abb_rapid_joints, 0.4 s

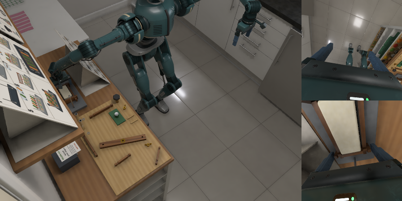R joints 140 71 86 82 54 44 -131, -112 -677 55, -17 2 -99, -11 -99 0, 110. L joints 129 26 -119 65 124 -97 32, 540 210 391, 0 0 -100, 0 -100 0, 110. Torso joints 405. Base. Camera 1082 -953 1403, -44 39 -81, 65 76 1
T_ROB_R: MoveAbsJ [140.2,70.6,86.1,82.5,54.1,43.5,-131.3], vmax, fine, tool0;
T_ROB_R: g_MoveTo 110.0;
T_ROB_L: MoveAbsJ [128.7,26.3,-118.6,64.6,124.5,-97.1,31.6], vmax, fine, tool0;
T_ROB_L: g_MoveTo 110.0;
Set_torso [404.9];
Set_base [0.0,0.0,0.0];

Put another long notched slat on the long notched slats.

T_ROB_R: MoveAbsJ [140.4,68.5,83.9,83.8,54.7,45.6,-132.1], vmax, fine, tool0;
Set_base [0.3,0.0,0.0];
